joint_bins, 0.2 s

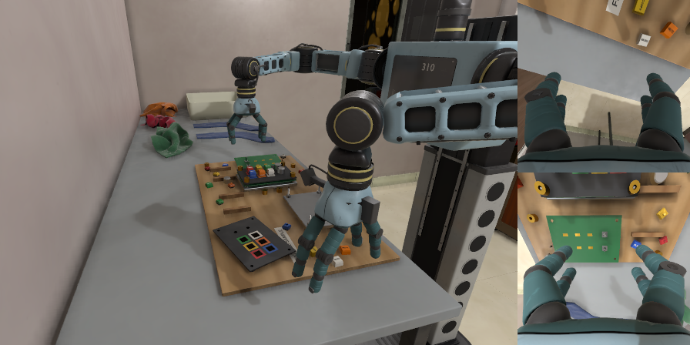R joints 98 67 -99 103 -87 88 -144, 467 -322 113, -1 0 -100, 100 0 -1, 85, tips 19 -50 131, 19 51 131, -19 51 131, -19 -51 131. L joints 105 62 -111 103 -85 80 -123, 472 298 93, 0 0 -100, -95 -31 0, 112, tips 19 66 131, 19 -66 131, -19 -66 131, -19 66 131. Torso joints 646. Base. Camera 693 629 403, -25 -89 -39, -96 27 0

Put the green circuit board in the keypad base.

121 127 121 126 122 115 128 149 128 134 128 128 123 128 128 123 128 128 133 128 127 128 128 128 127 127 128 255 128 128 128 128 128 128 128 128 128 128 128 128 129 128 128 128
